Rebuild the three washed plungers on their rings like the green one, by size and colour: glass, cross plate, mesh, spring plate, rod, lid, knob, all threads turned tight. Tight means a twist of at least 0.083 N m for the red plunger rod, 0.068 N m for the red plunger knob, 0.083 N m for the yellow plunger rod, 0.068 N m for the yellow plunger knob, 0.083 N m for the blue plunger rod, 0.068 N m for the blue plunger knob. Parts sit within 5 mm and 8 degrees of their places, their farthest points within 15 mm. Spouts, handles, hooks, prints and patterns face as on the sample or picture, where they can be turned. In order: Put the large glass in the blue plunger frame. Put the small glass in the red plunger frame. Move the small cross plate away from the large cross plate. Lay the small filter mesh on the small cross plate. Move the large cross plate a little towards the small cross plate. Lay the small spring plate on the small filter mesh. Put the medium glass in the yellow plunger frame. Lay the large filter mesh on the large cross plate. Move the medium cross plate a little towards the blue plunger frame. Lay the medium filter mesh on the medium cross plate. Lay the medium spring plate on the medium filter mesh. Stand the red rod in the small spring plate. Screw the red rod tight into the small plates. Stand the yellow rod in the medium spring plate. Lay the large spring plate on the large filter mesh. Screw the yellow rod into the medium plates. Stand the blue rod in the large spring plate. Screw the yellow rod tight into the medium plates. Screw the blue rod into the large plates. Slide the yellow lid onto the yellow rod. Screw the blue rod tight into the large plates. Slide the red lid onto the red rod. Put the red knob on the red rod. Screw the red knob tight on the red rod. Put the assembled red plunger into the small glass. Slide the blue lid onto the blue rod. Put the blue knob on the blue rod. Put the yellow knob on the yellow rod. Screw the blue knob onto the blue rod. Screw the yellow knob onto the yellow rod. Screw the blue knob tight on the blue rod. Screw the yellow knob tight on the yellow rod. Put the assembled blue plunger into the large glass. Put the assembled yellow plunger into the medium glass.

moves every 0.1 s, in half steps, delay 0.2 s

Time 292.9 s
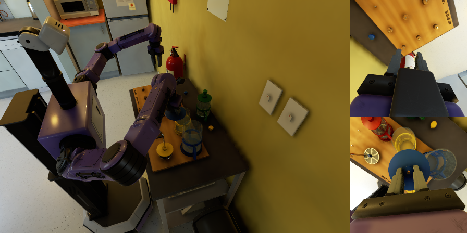C544 R493646413517593531588500453025e464597314 L465650530500600500412500547035e385621524

R411500605
R428506583
R450510560
R474510533
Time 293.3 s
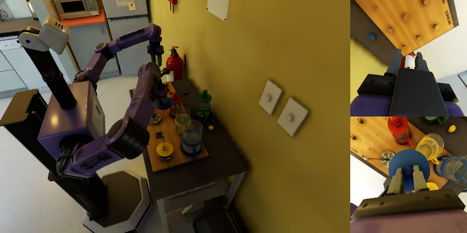C544 R478645430517593531588500453025e465592329 L464650530500600500412500547035e385621524

R489506514
hold
hold
hold
